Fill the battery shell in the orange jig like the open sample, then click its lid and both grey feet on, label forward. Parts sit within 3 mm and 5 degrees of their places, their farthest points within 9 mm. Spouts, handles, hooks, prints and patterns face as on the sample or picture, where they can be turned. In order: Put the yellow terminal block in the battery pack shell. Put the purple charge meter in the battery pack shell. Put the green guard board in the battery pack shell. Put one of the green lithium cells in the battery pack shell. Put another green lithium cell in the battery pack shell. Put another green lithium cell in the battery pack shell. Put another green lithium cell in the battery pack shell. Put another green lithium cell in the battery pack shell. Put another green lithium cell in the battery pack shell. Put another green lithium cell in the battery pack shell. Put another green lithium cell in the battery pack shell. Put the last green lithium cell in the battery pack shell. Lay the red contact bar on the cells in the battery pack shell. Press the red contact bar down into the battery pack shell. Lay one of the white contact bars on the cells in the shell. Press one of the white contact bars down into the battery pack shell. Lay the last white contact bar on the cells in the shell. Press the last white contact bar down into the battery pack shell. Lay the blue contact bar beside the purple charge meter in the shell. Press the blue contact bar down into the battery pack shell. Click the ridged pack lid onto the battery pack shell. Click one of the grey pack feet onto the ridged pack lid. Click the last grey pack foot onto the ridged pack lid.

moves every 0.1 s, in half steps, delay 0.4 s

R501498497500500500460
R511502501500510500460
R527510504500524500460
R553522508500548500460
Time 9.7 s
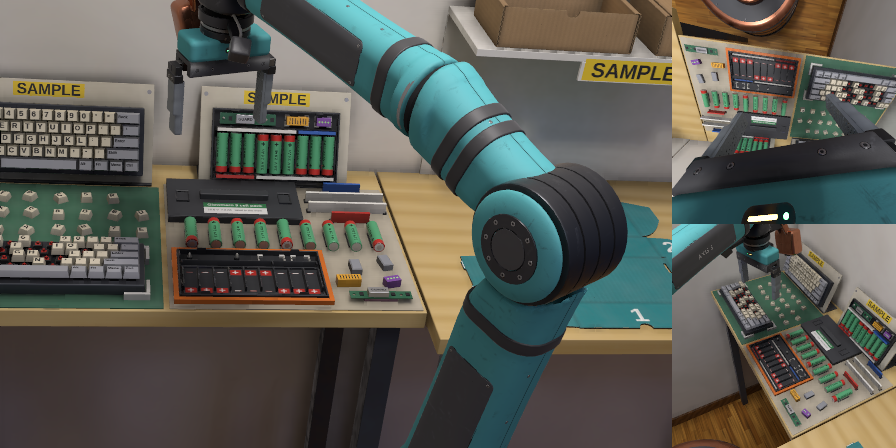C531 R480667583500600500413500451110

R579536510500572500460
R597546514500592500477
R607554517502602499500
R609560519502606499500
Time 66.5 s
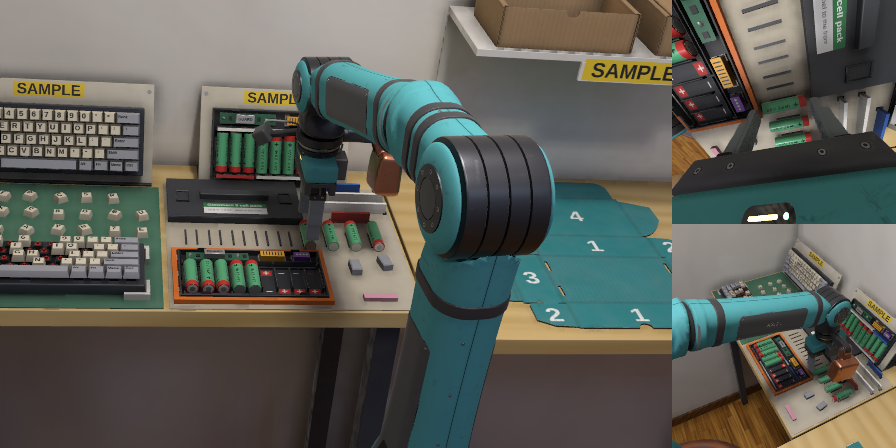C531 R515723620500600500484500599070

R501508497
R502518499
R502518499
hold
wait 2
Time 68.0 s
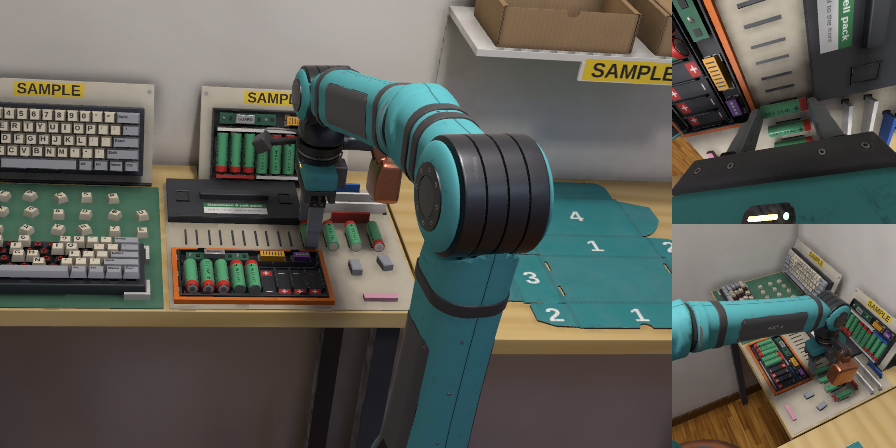C531 R515726620500600500484500599064

R474486433
R464490415
R460494404
R459498402
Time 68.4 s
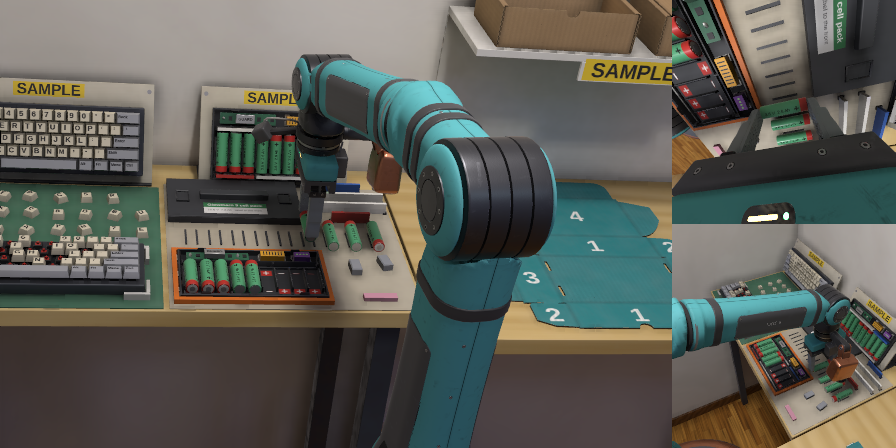C531 R515721619500600500485500599064

R462500403
R466502416
R474504433
R484508457
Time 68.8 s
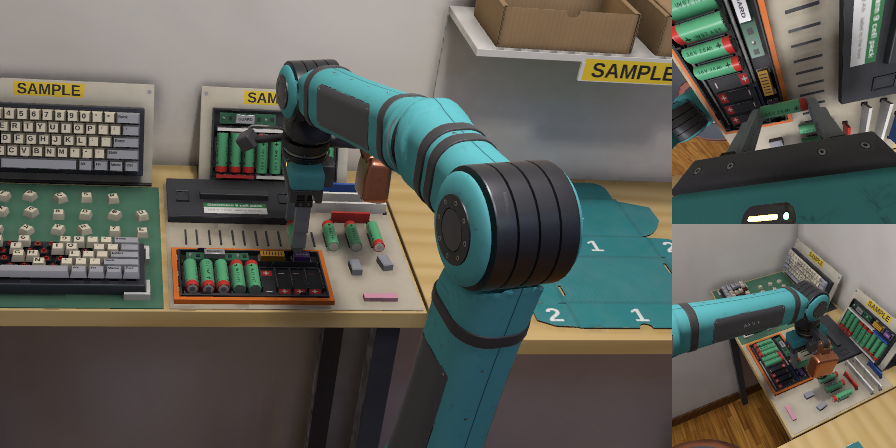C531 R509720605500600501485499599064

R493512479
R497512492
R499510498
R499504498
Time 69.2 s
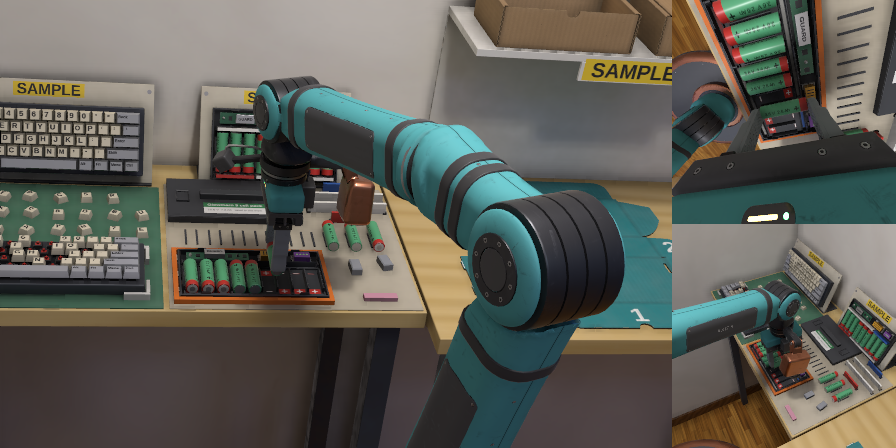C531 R503720590500600501485499599064

hold
hold
R502498499
hold
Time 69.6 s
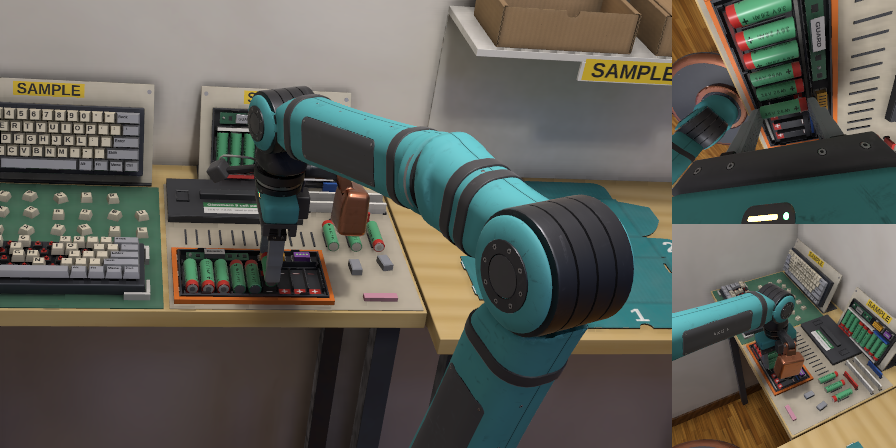C531 R502723587500600500485500599064

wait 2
R501506497
R501512497
R502516499
R500514500
hold
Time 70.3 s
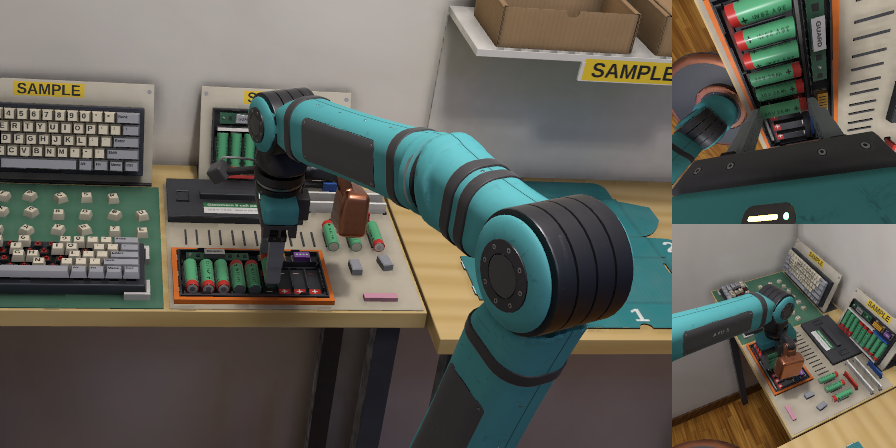C531 R502723587500600500484500599064

hold
R501500497
hold
hold
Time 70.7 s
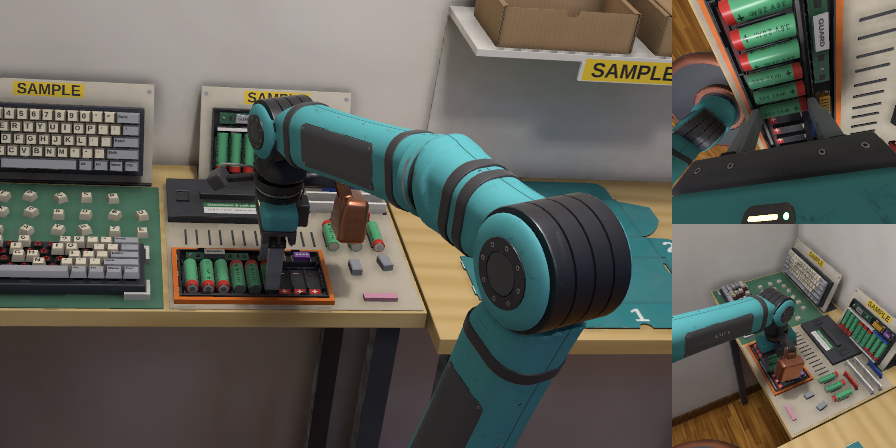C531 R502726587500600500484500599064

R501500497500500500510
R501500497500500500506
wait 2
R502488499
R502470499
R506462506
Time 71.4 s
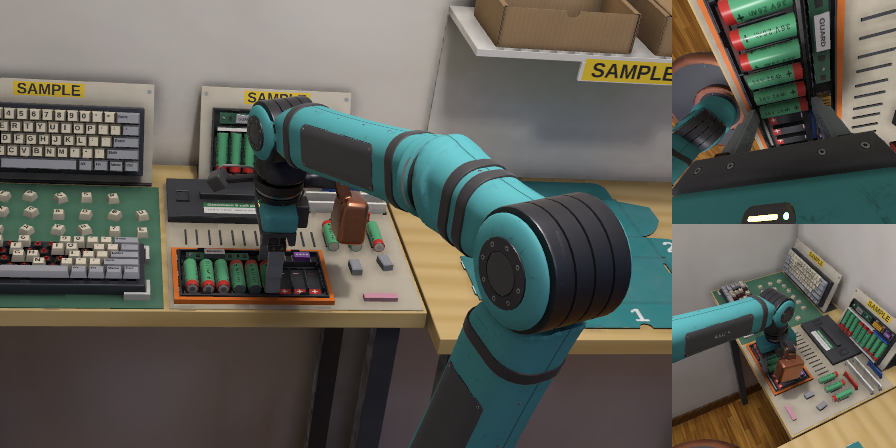C531 R502726587500600500484500599072

R515466520
R529478543
R545488567
R558492586
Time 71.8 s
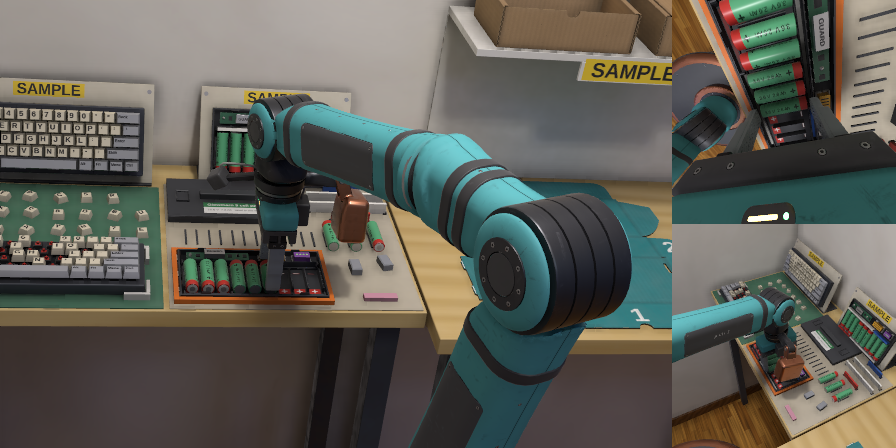C531 R502725587500600500484500599070

R565494596
R567498600
R565502596
R557506584
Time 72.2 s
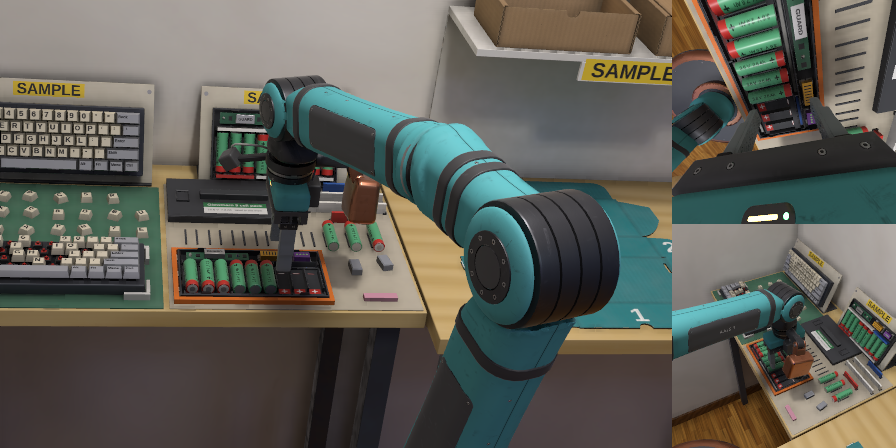C531 R506720594500600500484500599070

R547508565
R530510541
R514512518
R504512505
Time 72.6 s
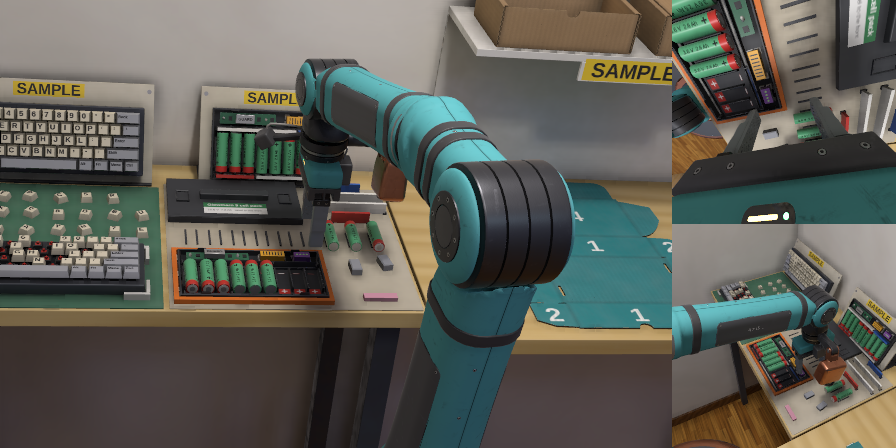C531 R517720612499600500484500599070

R500510500
R499506498
hold
hold
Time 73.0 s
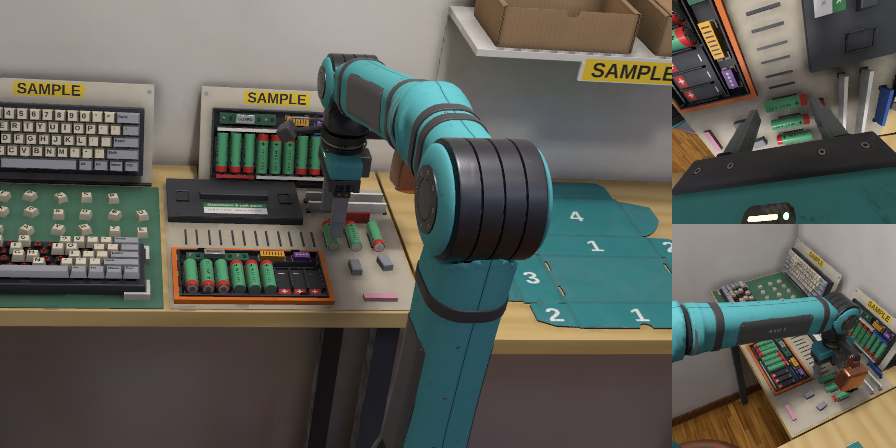C531 R524722621500600500484500599070

hold
R501508497
R501518497
R502518499
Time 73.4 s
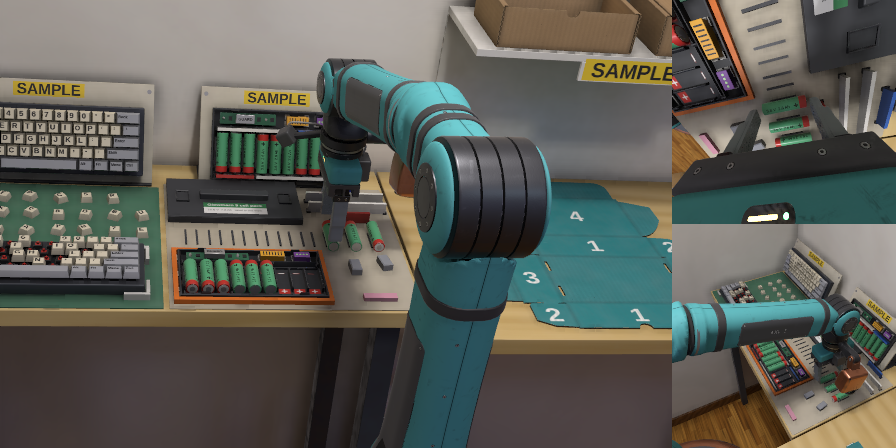C531 R524724621500600500484500599070

R500508500
hold
hold
hold
R501498497500500500460
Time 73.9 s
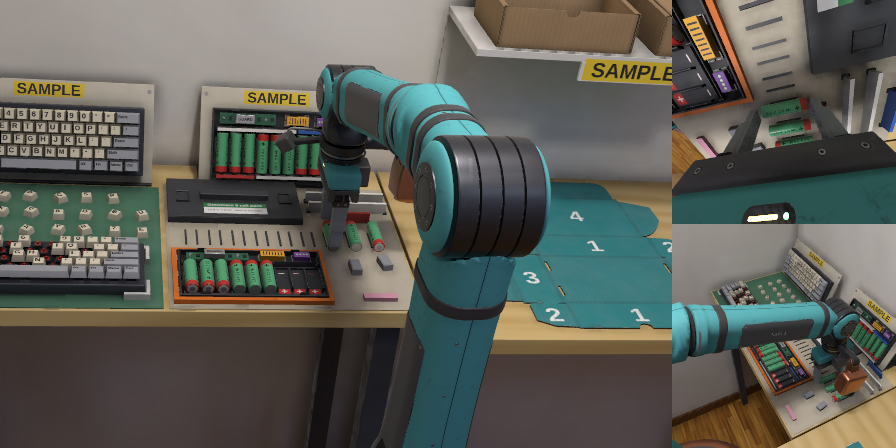C531 R524726621500600500484500599070

R501498497500500500460
R499498498500500500460
R499498498500500500490
R499488498500500500490
R499470498500500500490
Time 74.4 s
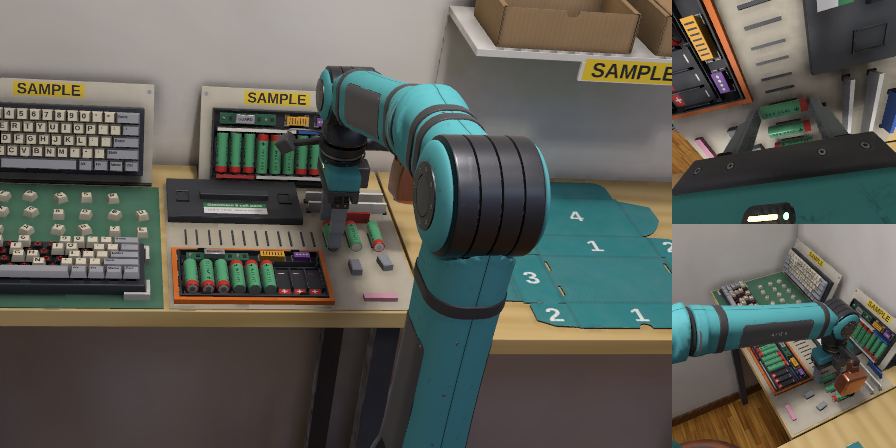C531 R524726621500600500484500599068

R499460496500492500500
R497466491500476500500
R491478480500450500500
R486486471500424500500
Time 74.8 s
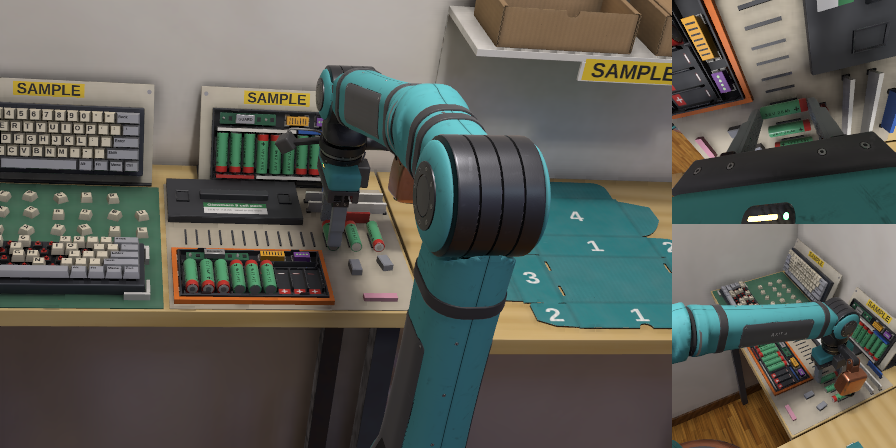C531 R524725621500600500484500599064

R481490462502404499500
R480494458500392500500
R479496454501388502500
R479498456500384500500
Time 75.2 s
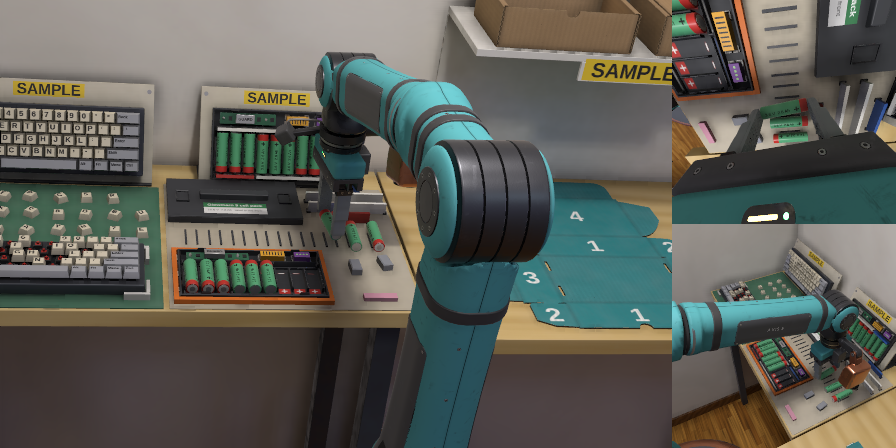C531 R523720619500600500466500594064

R479498456500384500500
R479498454500384500500
R479498456501384502500
R479498456501384502500
